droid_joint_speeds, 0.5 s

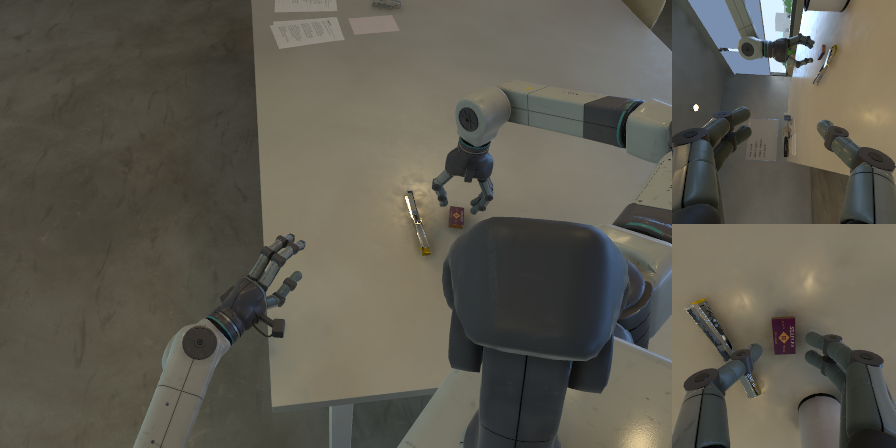R joints 81 101 -91 87 -85 70 -42, 392 -659 54, 0 0 -100, -89 -46 0, 47, tips 0 -33 146, 12 31 147, -12 31 147. L joints 53 12 -65 94 110 -27 -64, 511 -261 152, 0 -100 -1, 0 1 -100, 74, tips 0 46 146, 12 -45 147, -12 -45 147. Torso joints 199. Camera 90 169 905, 41 -53 -74, -79 -61 1

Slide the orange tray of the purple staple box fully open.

[-0.09, -0.07, -0.08, -0.07, 0.04, -0.16, -0.02, 0.63, 0.000, 0.000, 0.000, 0.000, 0.000, 0.000, 0.000, 0.000, 0.000, 0.00, 0.00, 0.00, 0.00, 0.00, 0.00, 0.00, 0.42, 0.000, 0.000, 0.000, 0.000, 0.000, 0.000, 0.000, 0.000, 0.000, 0.000]
